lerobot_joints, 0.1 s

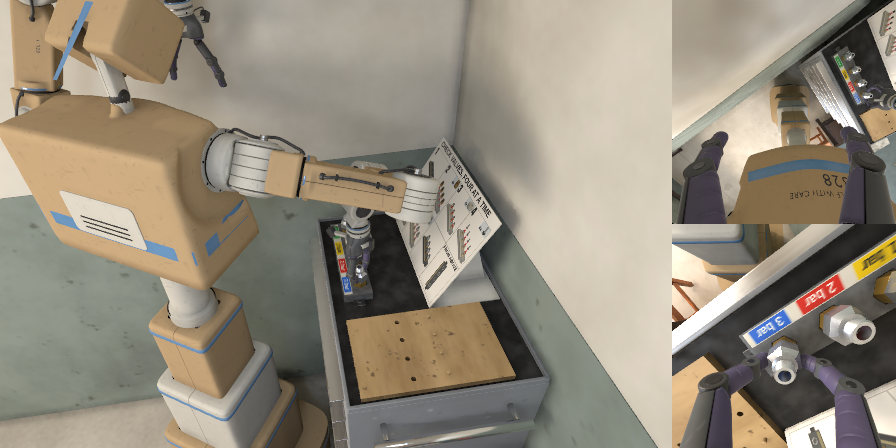R joints 55 65 -84 118 -73 -25 141, 251 -376 60, 0 0 -100, 100 -5 0, 31, tips 0 -23 145, 0 24 146. L joints 166 -5 -126 86 -46 78 -82, 296 60 535, 0 0 -100, 0 -100 0, 126, tips 0 75 146, 0 -74 147. Torso joints 755. Base. Camera -552 -729 941, 69 36 -63, 42 -91 -6
{"right_j1.pos": 55.0, "right_j2.pos": 65.2, "right_j3.pos": -83.9, "right_j4.pos": 118.0, "right_j5.pos": -73.0, "right_j6.pos": -24.5, "right_j7.pos": 141.4, "right_grip.pos": 24, "right_thumb_x.pos": 0.0, "right_thumb_y.pos": -23.1, "right_thumb_z.pos": 145.4, "right_index_x.pos": 0.0, "right_index_y.pos": 24.3, "right_index_z.pos": 146.2, "left_j1.pos": 166.3, "left_j2.pos": -4.6, "left_j3.pos": -126.2, "left_j4.pos": 86.3, "left_j5.pos": -46.1, "left_j6.pos": 78.4, "left_j7.pos": -81.9, "left_grip.pos": 100, "left_thumb_x.pos": 0.0, "left_thumb_y.pos": 74.6, "left_thumb_z.pos": 146.0, "left_index_x.pos": 0.0, "left_index_y.pos": -74.1, "left_index_z.pos": 146.5, "t1.pos": 754.5, "forward.pos": 0.0, "left.pos": 0.0, "turn_left.pos": 0.0}

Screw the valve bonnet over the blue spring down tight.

{"right_j1.pos": 55.1, "right_j2.pos": 65.1, "right_j3.pos": -83.8, "right_j4.pos": 118.2, "right_j5.pos": -73.2, "right_j6.pos": -24.5, "right_j7.pos": 142.7, "right_grip.pos": 27, "right_thumb_x.pos": 0.0, "right_thumb_y.pos": -27.1, "right_thumb_z.pos": 145.4, "right_index_x.pos": 0.0, "right_index_y.pos": 27.3, "right_index_z.pos": 146.2, "left_j1.pos": 166.3, "left_j2.pos": -4.6, "left_j3.pos": -126.2, "left_j4.pos": 86.3, "left_j5.pos": -46.1, "left_j6.pos": 78.4, "left_j7.pos": -81.9, "left_grip.pos": 100, "left_thumb_x.pos": 0.0, "left_thumb_y.pos": 74.6, "left_thumb_z.pos": 146.0, "left_index_x.pos": 0.0, "left_index_y.pos": -74.1, "left_index_z.pos": 146.5, "t1.pos": 754.5, "forward.pos": 0.0, "left.pos": 0.0, "turn_left.pos": 0.0}
